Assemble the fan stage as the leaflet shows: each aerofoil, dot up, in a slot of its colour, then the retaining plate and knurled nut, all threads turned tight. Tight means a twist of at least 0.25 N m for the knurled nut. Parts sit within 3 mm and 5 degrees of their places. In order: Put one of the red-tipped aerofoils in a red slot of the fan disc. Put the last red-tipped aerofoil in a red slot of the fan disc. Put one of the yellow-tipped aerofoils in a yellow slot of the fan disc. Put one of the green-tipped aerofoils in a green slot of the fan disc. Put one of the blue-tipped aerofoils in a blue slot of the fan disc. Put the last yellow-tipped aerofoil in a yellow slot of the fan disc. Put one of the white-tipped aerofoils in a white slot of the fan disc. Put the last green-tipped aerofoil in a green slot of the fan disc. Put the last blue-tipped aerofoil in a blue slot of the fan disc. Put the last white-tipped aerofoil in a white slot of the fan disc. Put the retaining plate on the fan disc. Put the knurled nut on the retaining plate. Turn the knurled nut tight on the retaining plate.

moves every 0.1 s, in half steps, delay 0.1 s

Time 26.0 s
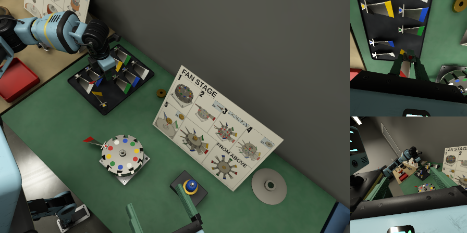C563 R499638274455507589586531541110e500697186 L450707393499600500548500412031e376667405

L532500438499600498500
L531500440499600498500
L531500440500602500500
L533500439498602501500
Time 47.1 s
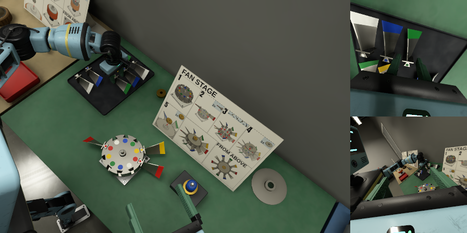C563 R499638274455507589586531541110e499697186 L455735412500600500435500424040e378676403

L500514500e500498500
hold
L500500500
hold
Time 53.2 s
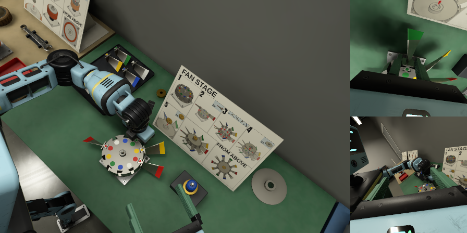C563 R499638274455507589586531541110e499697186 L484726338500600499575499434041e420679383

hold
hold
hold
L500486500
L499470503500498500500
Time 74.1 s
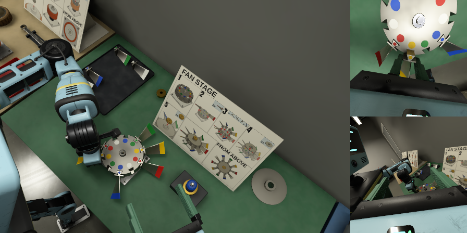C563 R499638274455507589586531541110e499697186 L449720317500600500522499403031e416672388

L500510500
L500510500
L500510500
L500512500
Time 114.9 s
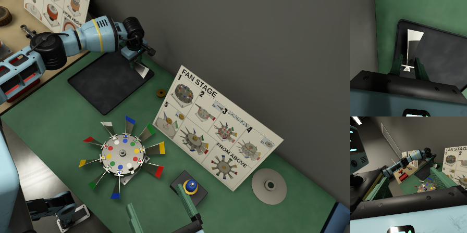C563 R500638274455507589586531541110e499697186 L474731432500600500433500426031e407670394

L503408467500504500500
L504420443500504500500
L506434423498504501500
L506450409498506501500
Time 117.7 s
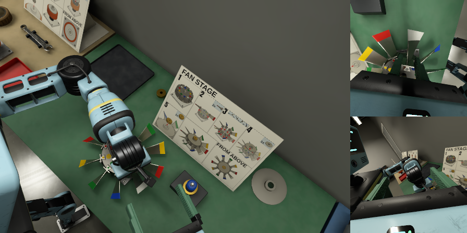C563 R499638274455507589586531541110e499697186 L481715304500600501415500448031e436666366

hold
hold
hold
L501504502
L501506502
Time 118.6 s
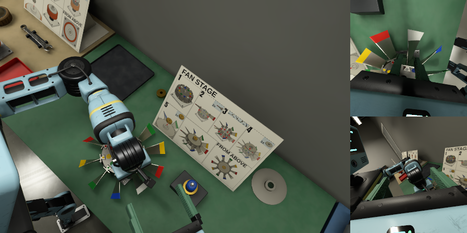C563 R499638274455507589586531541110e499697186 L482717304500600501414500449031e436667366

L500510500
L500512500
L500512500
L500510500
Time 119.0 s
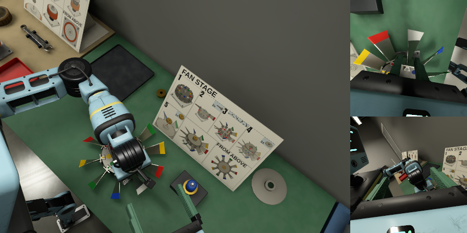C563 R499638274455507589586531541110e499697186 L482720304500600501414500449031e436668366

L500510500
L500510500
L500512500
L500512500
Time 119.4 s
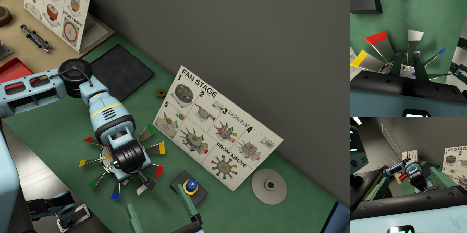C563 R499638274455507589586531541110e499697186 L482722304500600501414500449031e436670366

L500512500
L500510500
L500510500
L500512500
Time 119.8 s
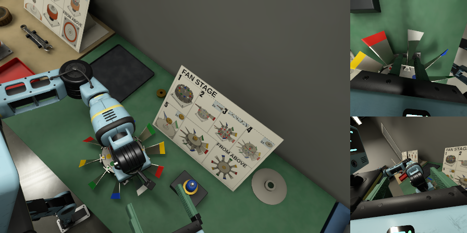C563 R499638274455507589586531541110e499697186 L482725304500600501414500449031e436671366

L500512500
L500508500
hold
hold
L500502500497500499510
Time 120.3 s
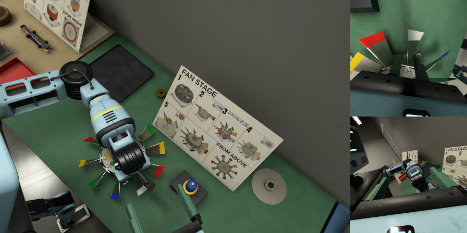C563 R499638274455507589586531541110e499697186 L482726304500600501414500449031e436672366

L500502500497500499509
L500502500500500500500
hold
hold
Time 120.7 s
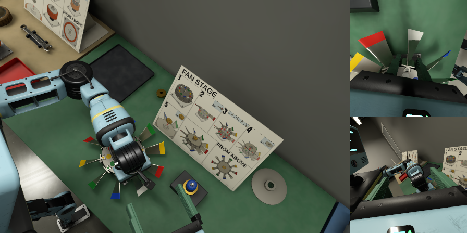C563 R499638274455507589586531541110e499697186 L481726304500600500414500449040e436672366

hold
R510508501496506500460 L500486500
R522518501488512500460 L500470500
R540534501478522499460 L500440500496498498500
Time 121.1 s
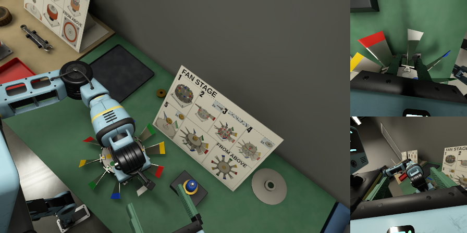C563 R501639274457509590587532538099e499696184 L482724304500600500414500449040e436670366

R559550500469534500466 L501414502493494497500
R569558501465540501500 L503400505491490494500
R571560500464540499500 L502400511490488492500
R573558499464540499500 L503402519487486491500
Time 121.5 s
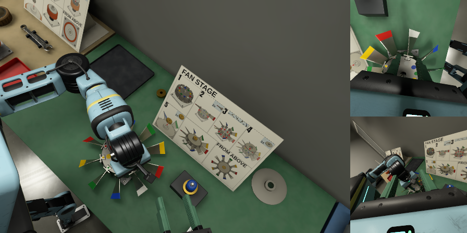C563 R514650274480530593592538508058e498688175 L482706304504600495417500444040e434662370

R572558497464540499500 L504402526485484491500
R571560496462542500500 L504406533485484488500
R570558494462542500500 L504410540485484488500
R570558491464540499500 L506414551484482486500
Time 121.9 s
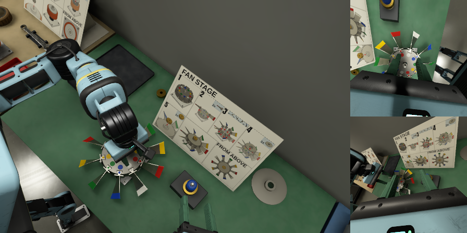C563 R529663274507554584589535470058e500681174 L482685311513598486424501435040e428654377

R568558492464540499500 L506422562484480486500
R568556492464540499500 L506436574486480485500
R567554491464542499500 L506450584487482482500
R565556490463540502500 L506470593487482482500
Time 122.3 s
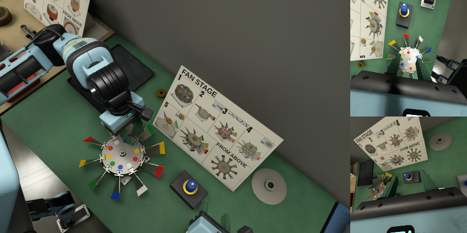C563 R544675272529574561575523437058e504678181 L484670325526594477434500425040e417652387

R561552492465538501500 L507488597488482484500
R554546492468534499500 L506498600489484486500
R542536492476528499500 L506498600491486486500
R526522496484518501500 L505498594494488487500
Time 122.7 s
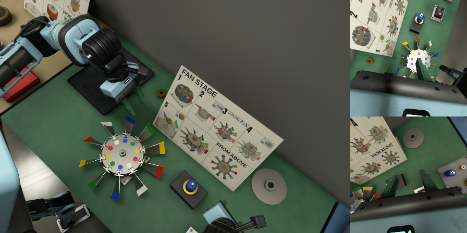C563 R557686269542585532554505416058e508677191 L485667346540588473444500417040e404657396

R512510497491508501500 L503500581496490490500
R504504500 L502500560497494495500
L502500537498496497500
L502498518
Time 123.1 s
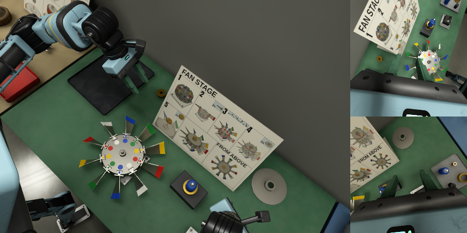C563 R560688269543587525549501413058e509677193 L486667361546584472449500414040e397659400

L500498507
L499500503
hold
hold
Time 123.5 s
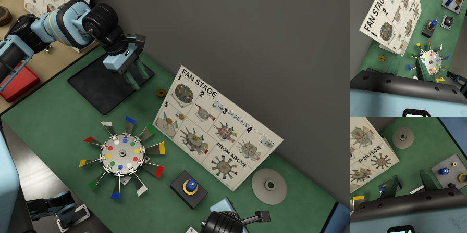C563 R560688269543587525549501413058e509677193 L486666363547584473450500414040e397659400

B501498501
B504493505
B508487510
B512480514
B515474518
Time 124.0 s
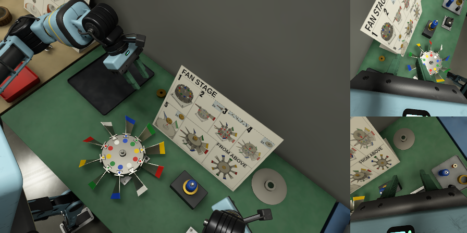C563 R563688271542587526551500414058e516677194 L488666363548584474451500413040e398659397

B518470521
B520467523
B520467524
L503500501 B519468523
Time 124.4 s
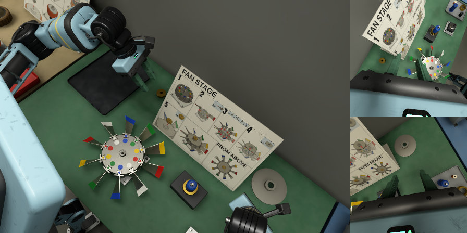C563 R576688274541587528556501417058e534677195 L495666361549584477457500410040e403659390

B517471521
B515475518
B512480514
B508487509
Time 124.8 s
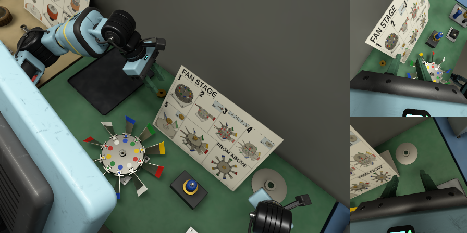C563 R587688279539587531561501421058e549677197 L502666361550584480463500407040e408659385

B503494504
hold
hold
hold
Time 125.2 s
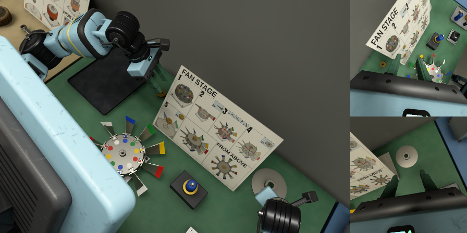C563 R589688280538587531562501422058e551677197 L502666361551584481464500407040e408659384

hold
hold
hold
hold
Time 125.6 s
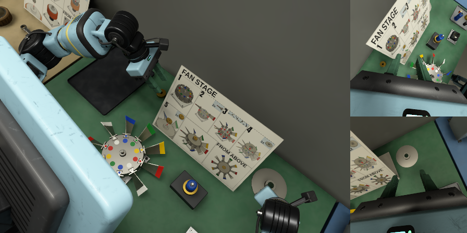C563 R589688280538587531562501422058e551677197 L502666361551584481464500407040e408659384

R505510504
R512526511500498500500
R521550522502496499500
R531568530503496498500
R536580534502496496500
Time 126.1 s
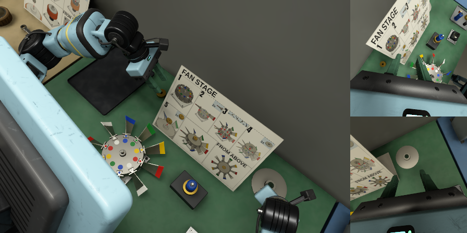C563 R593695283538587533564501423058e550681199 L503666361551584481464500407040e408659384

R538580535502494496500
R537580536502494496500
R536582534502496496500
R536580534502494496500
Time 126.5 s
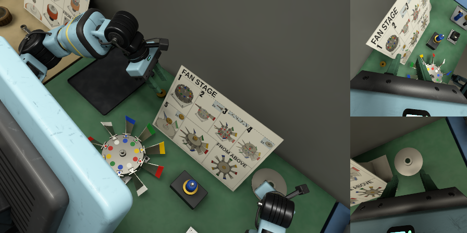C563 R601713291539585535566501425058e548687205 L503666361551584481464500407040e408659384

R536578534503494498500
R531566530503496498500
R525554525
R517534515501498497500
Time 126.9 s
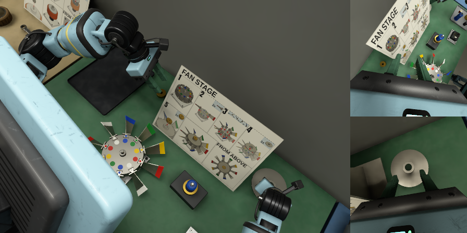C563 R608728298539584538569501427058e546691213 L503666361551584481464500407040e408659384

R507516507
R501506502
hold
hold
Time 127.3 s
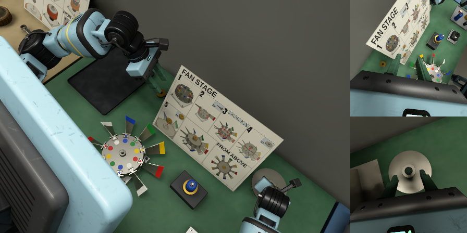C563 R610732299539584538569501428058e546692214 L503666361551584481464500407040e408659384

hold
R501502502
R503508505
R508518509502500499500
R513524513
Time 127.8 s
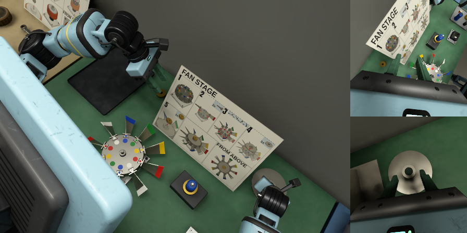C563 R611733300539583539569501428058e546692216 L502666361551584481464500407040e408659384

R514530515503500501500
R514526515
R510520508
R506510506
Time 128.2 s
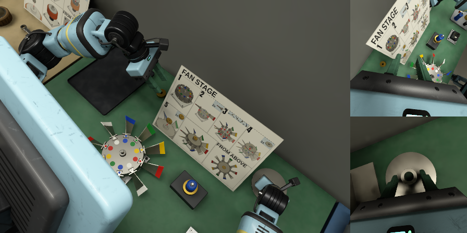C563 R614739303539583540569502428058e544693221 L503666361551584481464500407040e408659384

hold
R500504500499500498460
R500504500500500500460
R500502500500500500460
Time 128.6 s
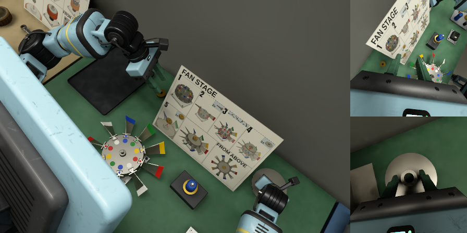C563 R614739303540583540569501428042e544693221 L502666361551584481464500407040e408659384

R498502501500500500460
R498502501500500500490
R498502501500500500490
R498502501500500500490
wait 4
R500490500
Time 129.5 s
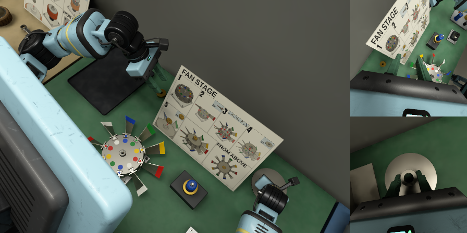C563 R614739303540583540569501428042e544693221 L502666361551584481464500407040e408659384

R500474496
R496438486
R485412469
R470406448
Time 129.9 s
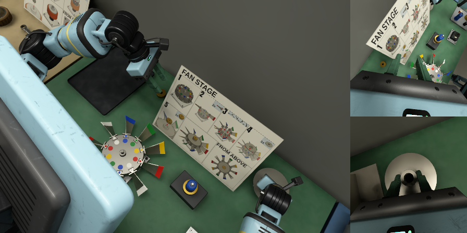C563 R612729300540583539569501428042e546690215 L503666361551584480464500407040e408659384

R457414432
R451422427
R447424427
R437426433501496502500
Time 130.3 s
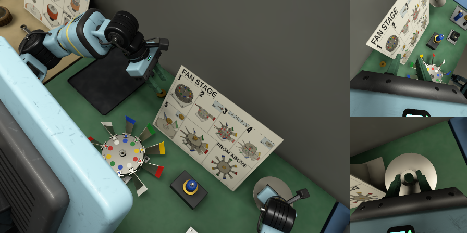C563 R602712285540583539569501428042e548686196 L503666361551584480464500407040e408659384

R428428442501494502500
R412438461498490501500
R398448481498486501500
R391464507500482500500
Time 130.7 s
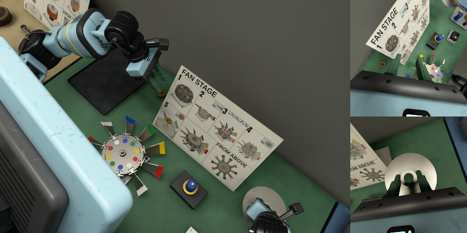C563 R583699276537583542574501433042e547682184 L503666361551584480464500407040e408659384

R387478526500480500500
R386490541501476502500
R388496547501474502500
R387498550500472500500
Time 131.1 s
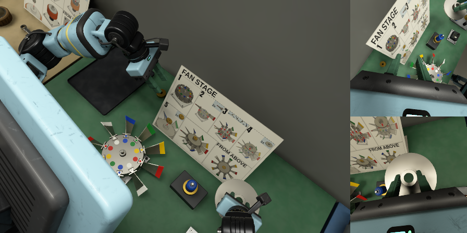C563 R560697284529583547584501446042e548683188 L503666361551584481464500407040e408659384

R390498550500472500500
R390498550500472500500
R389498549500470500500
R391496548500470500500e500506571
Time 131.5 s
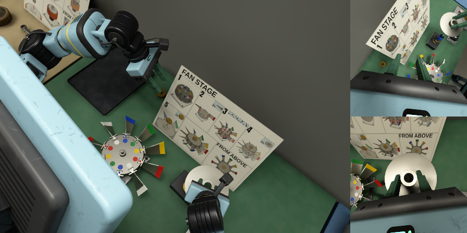C563 R536697294519583552594500465042e548687201 L503666361551584481464500407040e408659384

R391498548501472502500e496504576
R389498549501474502500e491506584
R391498548500476500500e485506590
R391496548500478500500e480504593
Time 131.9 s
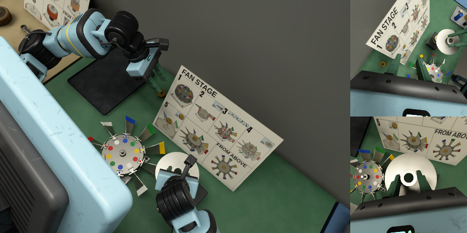C563 R513697305508583555599500484042e547688219 L503666361551584481464500407040e408659384

R391498548500480500500e474502597
R391498548500482500500
R392498547501486502500
R394504546501492502500
